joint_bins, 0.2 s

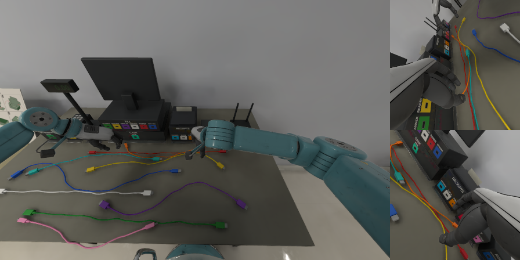R joints 70 24 -78 115 31 -85 66, 472 -13 85, 6 0 -100, 94 32 6, 66, tips 15 6 124, 21 88 126, 4 88 125. L joints 38 67 -31 101 94 -65 -54, 474 343 84, 14 5 -99, -37 93 0, 22, tips 15 -28 124, 21 -65 125, 4 -65 125. Torso joints 311. Base. Head 0 46. Camera 148 0 518, 70 0 -72, 0 -100 0

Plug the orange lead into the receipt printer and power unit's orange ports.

129 129 129 123 130 132 124 177 128 128 128 128 128 128 128 128 128 141 115 124 114 122 119 126 57 128 128 128 128 128 128 128 128 128 128 128 128 128 128 128
